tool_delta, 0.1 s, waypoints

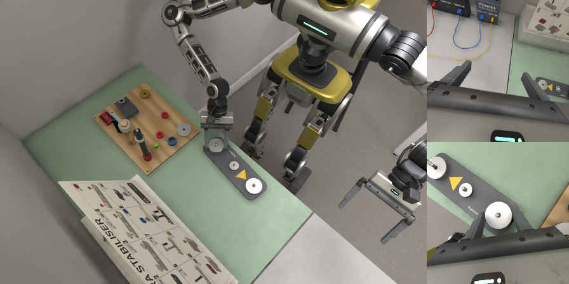R 16 979 536, -2 85 -53, -100 0 3, 56. L 376 758 201, -49 72 -49, -70 1 72, 110. Base. Camera 1004, 1 87 49, 100 -1 0

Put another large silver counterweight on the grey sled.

R497500506500500500489 L500501500499500500500 B500500500
